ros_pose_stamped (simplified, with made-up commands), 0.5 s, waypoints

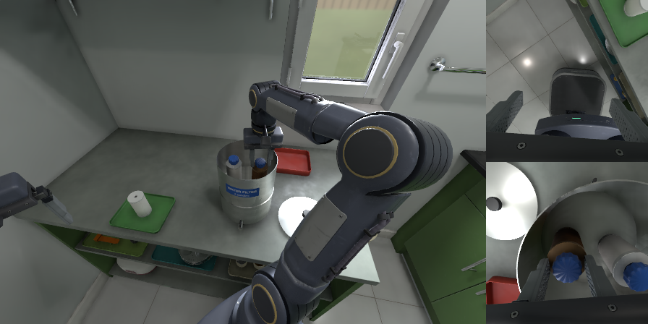R 337 -416 231, 0 0 -100, 63 78 0, 44. L 429 121 312, 0 0 -100, 0 -100 0, 110. Base. Head -43 42. Camera 33 -57 652, 55 -50 -67, -68 -74 0
right_pose: {position: {x: 0.3369, y: -0.4157, z: 0.2312}, orientation: {x: -0.334, y: -0.943, z: 0.000, w: 0.001}}
right_gripper: {position: 0.0436}
left_pose: {position: {x: 0.4287, y: 0.1213, z: 0.3117}, orientation: {x: -1.000, y: 0.000, z: 0.001, w: 0.001}}
left_gripper: {position: 0.1100}
base: {forward: 0.0000, left: 0.0000, turn_left: 0.000}
head: {pan: -0.744, tilt: 0.732}

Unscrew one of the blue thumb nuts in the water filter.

right_pose: {position: {x: 0.3371, y: -0.4160, z: 0.2316}, orientation: {x: -0.772, y: -0.635, z: 0.000, w: 0.002}}
left_pose: {position: {x: 0.4287, y: 0.1213, z: 0.3116}, orientation: {x: -1.000, y: 0.000, z: 0.001, w: 0.000}}
base: {forward: 0.0001, left: -0.0001, turn_left: 0.001}
